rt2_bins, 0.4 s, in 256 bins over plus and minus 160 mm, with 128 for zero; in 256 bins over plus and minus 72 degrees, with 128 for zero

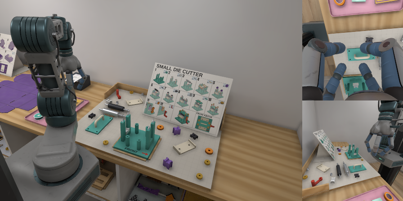R 382 216 231, 0 0 -100, 67 -74 0, 48, tips 0 -34 158, 34 0 157, 0 33 158, -34 0 158. Base. Camera -271 -470 711, 79 33 -52, 41 -91 5

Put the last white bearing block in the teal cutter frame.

0 135 127 123 128 128 127 183 128 130 128 126 128 129 128 126 128 130 128 128 128 128 128
